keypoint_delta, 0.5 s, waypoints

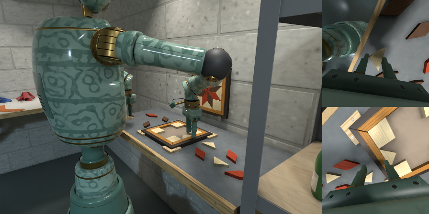R 130 357 854, 0 100 0, -24 0 97, 50. L -202 353 1111, -2 100 -2, 63 3 78, 37. Base. Camera 1275, -1 26 96, 100 2 0

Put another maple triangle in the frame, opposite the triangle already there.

R542500398453500504548500494 L626499453469500506542500489 B500500500
